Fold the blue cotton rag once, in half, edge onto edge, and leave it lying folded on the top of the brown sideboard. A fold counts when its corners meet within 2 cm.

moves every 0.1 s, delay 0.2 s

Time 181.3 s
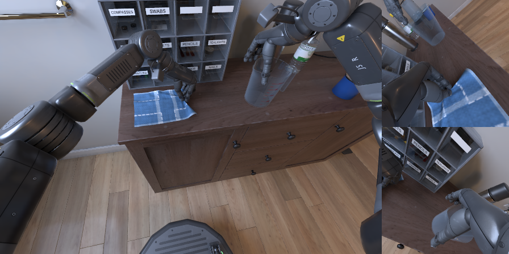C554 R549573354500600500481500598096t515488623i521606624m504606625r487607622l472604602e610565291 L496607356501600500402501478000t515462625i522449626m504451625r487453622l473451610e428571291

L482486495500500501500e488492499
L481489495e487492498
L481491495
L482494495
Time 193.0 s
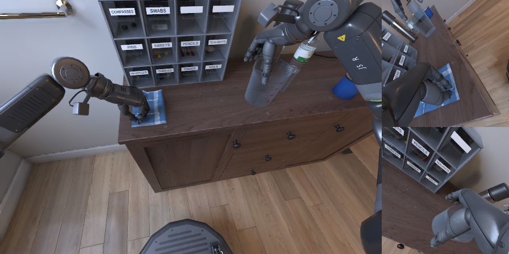C554 R549573354500600500481500598096t515488623i521606624m504606625r487607622l472604602e610565291 L458610332505600502404506472000t515465625i521451625m504450625r487448622l472446609e387580267

L498489499t501493498m500503499
L497490498t502486495i499507497m501505497
L496496497t502480493i498511496m501506497
L496503497499500500500t502478492i498511496m501506497
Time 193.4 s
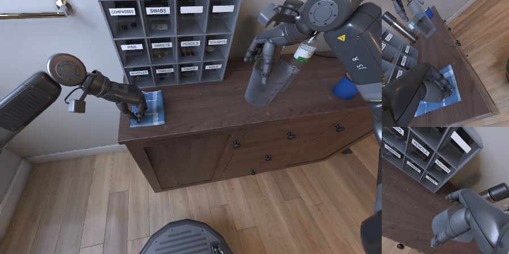C554 R549573354500600500481500598096t515488623i521606624m504606625r487607622l472604602e610565291 L457607332505600502404506472000t514463626i522450626m503451626r487453622l472451610e387579267

L497507497
L498507498500500500500i499512495
hold
hold
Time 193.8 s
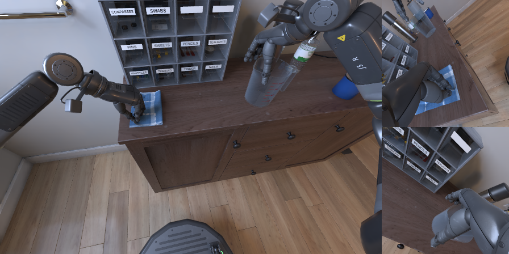C554 R550573354500600500481500598096t515488623i521606624m504606625r487607622l472604602e610565291 L456608331505600501404505472000t514463625i520451625m504452626r487453622l472451609e386579266

L500499499
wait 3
L497499499500500501500t503481493i500508497m500504497r500498500l500498500
L495500498500500502500t502492497i500496501m500495499r500493500l499494500
L493500497499500503500t501504499i500488501m500486501r500484500l498482501
L491500496499500503500t501509499i500484500m501484500r500487500l499486500
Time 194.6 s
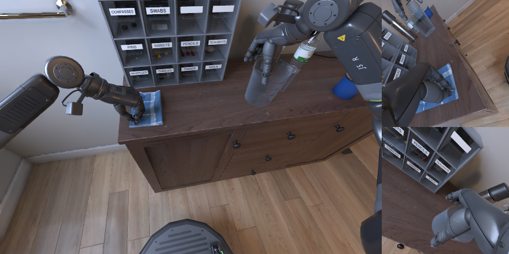C554 R549573354500600500481500598096t515488623i521606624m504606625r487607622l472604602e610565291 L455609331504600501404504472000t514463625i521451625m504452626r488452622l472450609e386579265

L489499496499500503500t500511500i500485499m500488500r500493499
L489499496499500503500t500506500i500492499r500494500l502495499
L488499496499500503500i500498500
L488498496500500503500t500501500i500499500m500498500r500496500l501496500
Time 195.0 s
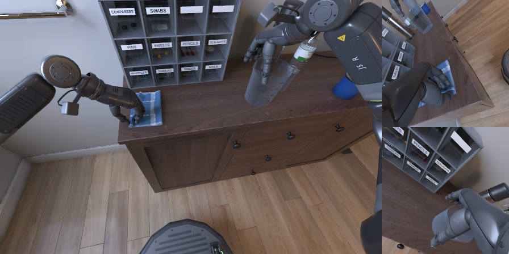C554 R549573354500600500481500598096t515488623i521606624m504606625r487607622l472604602e610565291 L452610330500600500404500472019t515470624i521437625m504436626r487438622l471436610e385578264

L490492499t500507500i500494500m500493500r500492500l500492500
L493486504t500511500i500489500m500489500r500490500l500489500
L500481514i500491500r500491500e508488513
L508478522r500495500
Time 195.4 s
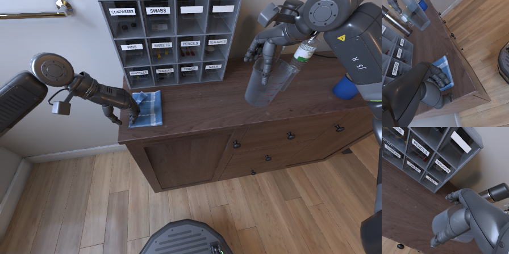C554 R550573354500600500481500598096t515488623i521606624m504606625r487607622l472604602e610565291 L446608329497600499404497472031t515476624i521430625m504430626r487430622l472427609e383576264

L511480522
L510486516t500501500
L505491508500500500500
L501496502
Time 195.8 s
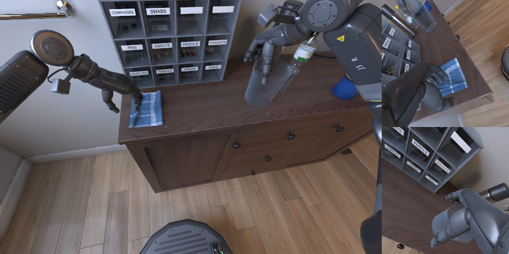C554 R549574354500600500481500598096t515488623i521606624m504606625r487607622l472604602e610565291 L449601337497600499404497472044t515483624i521423625m504423626r487423622l473421609e388572270

hold
hold
L503508500501504498500t500497500i500503500m500503500r500503500l500502500
L506518501501509496500t500495500i500505500m500506500r500505500l500505500
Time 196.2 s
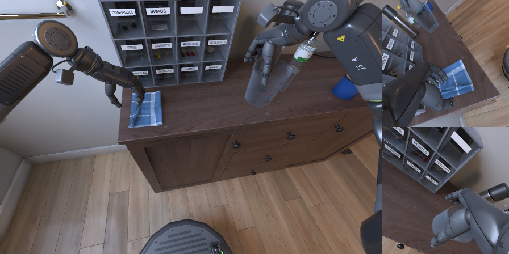C554 R549574354500600500481500598096t515488623i521606624m504606625r487607622l472604602e610565291 L450599340497600499404496472045t515483624i521423625m504423626r487423622l473421609e390571273

L506522500501511495500i500505500r500505500
L504521499501511495500t500499500i499500500m500501500l500504500
L502517499501509496500t500495499i500502499m500501499r500502500
L500511499500506498500t500499500i500502500m500503500r500502500l500502500
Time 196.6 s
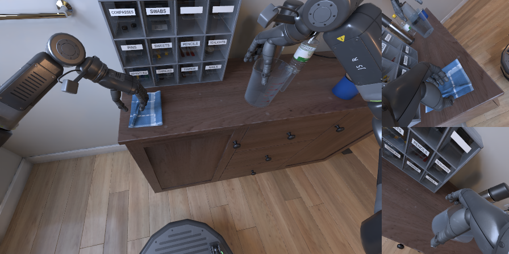C554 R549574354500600500481500598096t515488623i521606624m504606625r487607622l472604602e610565291 L453608340503600500401503486036t515479624i521428625m504428626r487428622l472426609e393577273

L499505499500503499500t500496500i500504500m500505500r500505500l500505500
L498501499m500505500r500505500l500505500
Lt500496500i500504500m500505500r500505500l500505500
L498498499t500497500i500504500m500505500r500505500l500505500
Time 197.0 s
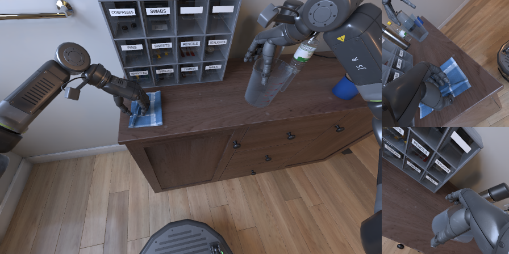C554 R549574354500600500481500598096t515488623i521606624m504606625r487607622l472604602e610565291 L453611340505600500400505492028t515475624i521431625m504433625r487433622l472431609e394579273

L498498499t500497500i500504500m500505500r500505500l500505500
L497498499t500496500i500504500m500505500r500505500l500505500
Li500504500m500505500r500505500l500505500
L498498499t500496500i500504500m500505500r500505500l500505500
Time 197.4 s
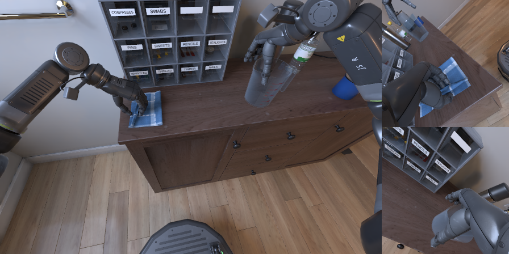C554 R549574354500600500481500598096t515488623i521606624m504606625r487607622l472604602e610565291 L452611340505600500400505492020t515472624i521435625m504438625r487438622l472436609e394579273

L498498499t500496500i500504500m500505500r500505500l500506500
L498498499t500496500i500504500m500505500r500506500l500506500
L498498498t499496500i500504500m500505500r500506500l500506500
L498498498t499496500i500504500m500506500r500506500l501506500
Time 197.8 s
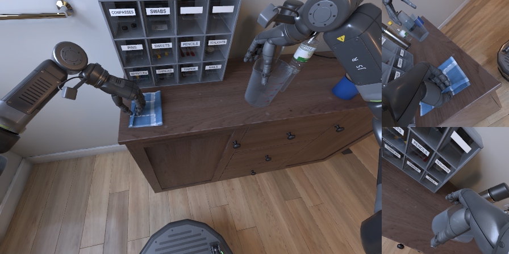C554 R549574354500600500481500598096t515488623i521606624m504606625r487607622l472604602e610565291 L451610340505600500400505492010t516467624i521440625m504445626r487445622l472443609e394578273

L499498499t500496500i500505500m500506500r500506500l501505500
Lt500495500i500505500
L499496499501499496500t500495500i500505500
L498493499501498491500t500495500i500505499m500502499
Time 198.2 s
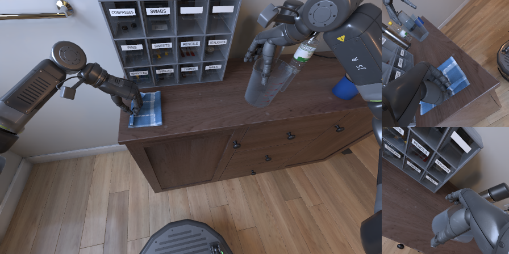C554 R549574354500600500481500598096t515488623i521606624m504606625r487607622l472604602e610565291 L451610340505600500400505492000t515463624i521446625m504451626r487452622l473450610e393578273

L497490498502497488500t500494500i500506499
L497489498502496486500t500493499e491507489
L497488498502496485500t500494498i500503499
L497489499502496485500t501487495i499507497m501504498
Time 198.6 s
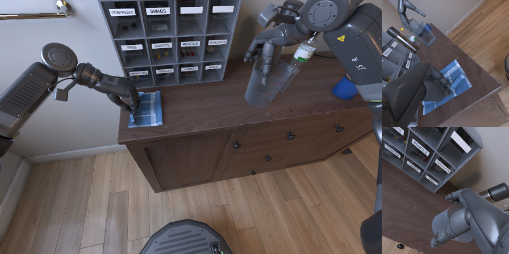C554 R549574354500600500481500598096t515488623i521606624m504606625r487607622l472604602e610565291 L451607340519598503402519489000t515461626i521448626m503452626r487454622l473451609e391580270

L498490499502496487500t501481493i499510496m501506497
L498492499501497489500t502479492i499511496
L499495499501499494500m501506497
hold
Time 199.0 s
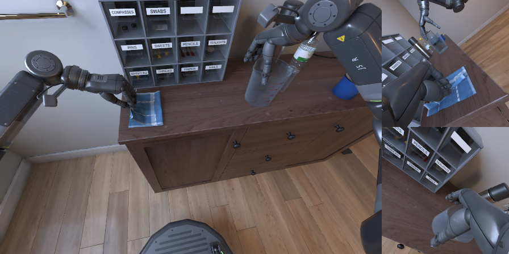C554 R550574354500600500481500598096t515488623i521606624m504606625r487607622l472604602e610565291 L451602340540591507410541484000t515459625i522448626m504452626r487454622l473451609e388585265

hold
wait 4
L500499498
hold
L500499499
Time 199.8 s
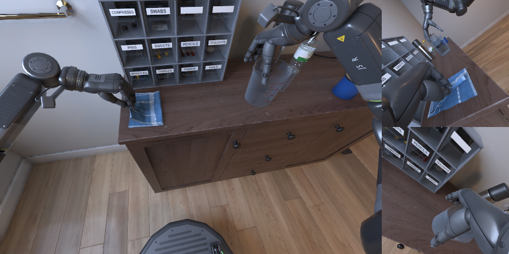C554 R549574354500600500481500598096t515488623i521606624m504606625r487607622l472604602e610565291 L451602340541591508411542484000t515459625i522449626m504452626r487454622l473451609e388586264

hold
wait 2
L500502500500500501500
L500505501499500502500
L500507501499501504500
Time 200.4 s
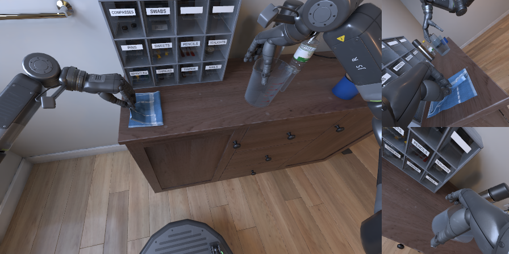C554 R549574354500600500481500598096t515488623i521606624m504606625r487607622l472604602e610565291 L451602340541591508411542484000t515459625i522449626m504452626r487454622l473451609e388586264

L500507501500502505500
L500508500500502505500
L499509500499501505500
L498507500499501504500
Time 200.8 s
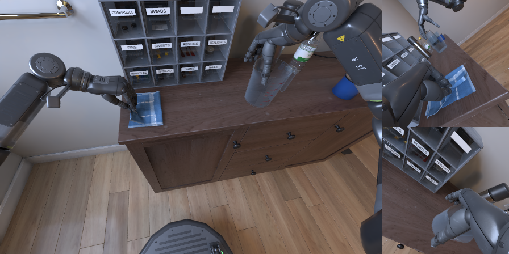C554 R549574354500600500481500598096t515488623i521606624m504606625r487607622l472604602e610565291 L451606341535594506408535485000t515459625i522449626m504452626r487454622l473451609e389585266

L499504499500501503500
hold
hold
L499499499
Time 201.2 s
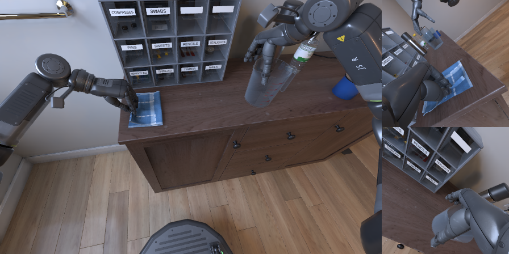C554 R549574354500600500481500598096t515488623i521606624m504606625r487607622l472604602e610565291 L450609341531595505406531486000t515459625i522449626m504452626r487454622l473451609e390585267

hold
Lr500499500
L499499500499500502500t501489495i499504498m500499498r500494500l499495501
L499499500499500504500t500505499i499491500m500486501r499483502l498489501
L499499500499500505500t500516500i499483500m500482501r500483500l499480500
L498499499499500506500t500519501i499483500m500486500r501485499l501483499
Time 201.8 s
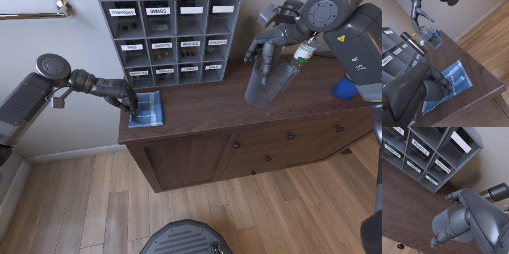C554 R549574354500600500481500598096t515488623i521606624m504606625r487607622l472604602e610565291 L450609341529596504406530486000t515459625i522448626m504452626r487452622l472450610e390585267

L497499499499500507500t500513500i500489499m500490499r501491499
L497499499500500507500i500496499l501495499
L497499498500500507500t500501500
L496499497499500507500l500499500
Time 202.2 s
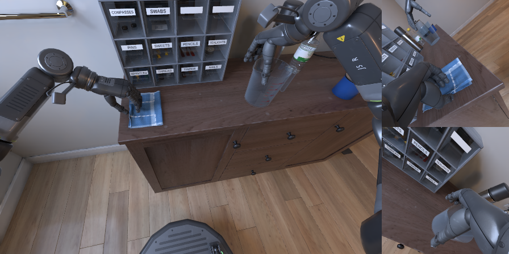C554 R549574354500600500481500598096t515488623i521606624m504606625r487607622l472604602e610565291 L449609341521598503403521486028t515475625i521431626m504434625r488432622l472430609e391582269

L496499497499500506500i500501500
L496499497499500505500
L497499496499500505500
L498499495500500504500
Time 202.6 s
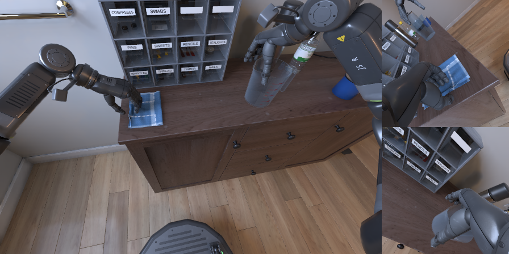C554 R549574354500600500481500598096t515488623i521606624m504606625r487607622l472604602e610565291 L447609341511599502402511485031t515476625i521430625m504431625r488430622l473428609e390579270

L498499496500500502500e498495499
hold
hold
hold
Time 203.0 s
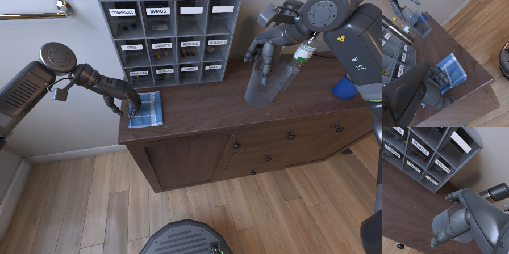C554 R549574354500600500481500598096t515488623i521606624m504606625r487607622l472604602e610565291 L446610339505600501401505485031t515476625i521431625m504431625r488430622l473428609e390578270

L500492499t500502500i500497501m500497500r500497500l500497500
L500485498500500501500t500508500i500491501m500492500r500491500l500492500
L499477495500500502500t500509500i500490500m500491500r500490500l500491500
L499472492500500503500
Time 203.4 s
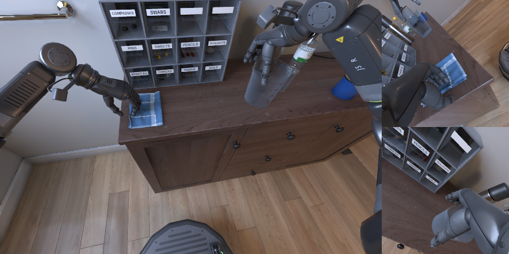C554 R549574354500600500481500598096t515488623i521606624m504606625r487607622l472604602e610565291 L446609339505600500401505485032t515477625i521430625m504430625r488430622l473427609e390577270

L499470488500500503500
L498470485499500503500
L498472482499500503500
L498474480
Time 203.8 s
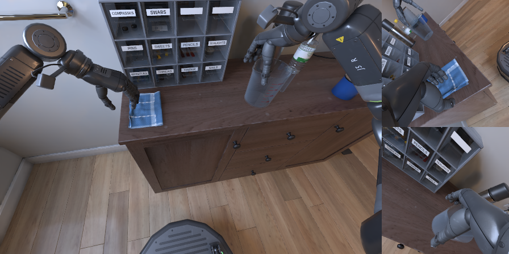C554 R549574354500600500481500598096t515488623i521606624m504606625r487607622l472604602e610565291 L446598336501600501401501485049t515485625i521421625m504421625r488420622l472419609e388572270

L498479482500500502500
L498487486
L499493492
hold
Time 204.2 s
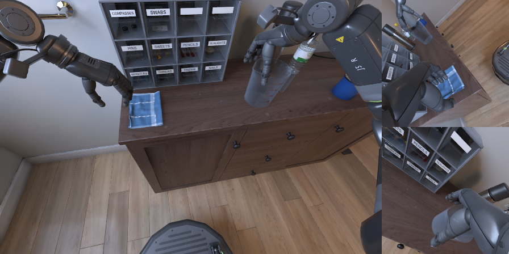C554 R549574354500600500481500598096t515488623i521606624m504606625r487607622l472604602e610565291 L445588329497600500401497485050t515485625i521420625m504421625r488420622l472419609e385568268

hold
L500499499
hold
hold
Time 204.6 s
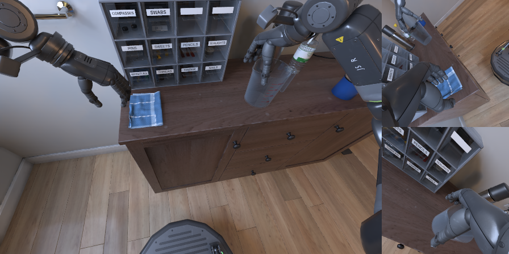C554 R549574354500600500481500598096t515488623i521606624m504606625r487607622l472604602e610565291 L444586327497600500401497485050t515485625i521420625m504421625r488420622l472419609e384567267

hold
hold
hold
hold
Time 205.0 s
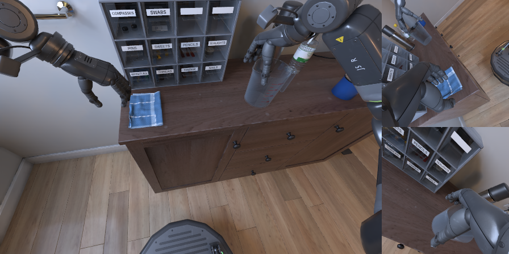C554 R549574354500600500481500598096t515488623i521606624m504606625r487607622l472604602e610565291 L444586327497600500401497485050t515485625i521420625m504421625r488420622l472419609e384567267

hold
hold
hold
hold
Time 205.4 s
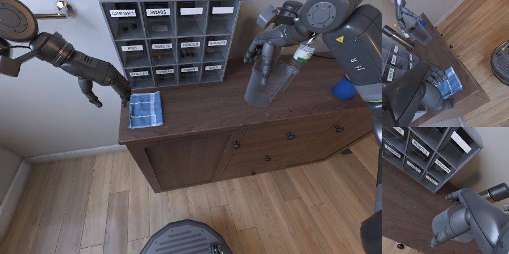C554 R549574354500600500481500598096t515488623i521606624m504606625r487607622l472604602e610565291 L444586327497600500401497485050t515485625i521420625m504421625r488420622l472419609e384567267

done
